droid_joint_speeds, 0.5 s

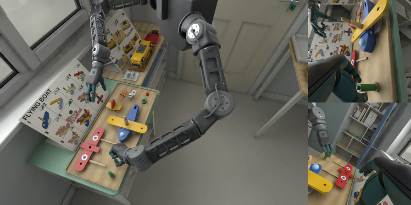R joints 85 21 -104 97 36 -32 65, 547 124 167, 17 28 -94, 68 67 32, 96, tips 15 -12 123, 23 106 124, 6 106 125, -10 41 66. L joints 34 68 -47 75 124 -49 -123, 577 462 61, 57 2 -82, -4 100 0, 17, tips 15 -24 124, 15 -69 126, 6 -44 74, -10 -40 66. Torso joints 267. Base. Camera 500 781 867, -23 -55 -81, -91 42 -3

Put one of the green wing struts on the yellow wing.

[0.00, 0.00, 0.00, 0.00, 0.00, 0.00, 0.00, 0.00, 0.000, 0.000, 0.000, 0.000, 0.000, 0.000, 0.000, 0.000, 0.000, 0.000, 0.000, 0.000, -0.02, -0.02, 0.00, -0.03, 0.00, 0.01, -0.03, 0.82, 0.000, 0.000, 0.000, 0.000, 0.000, 0.000, 0.000, 0.000, 0.000, 0.000, 0.000, 0.000, 0.000, 0.000, 0.000, 0.000]
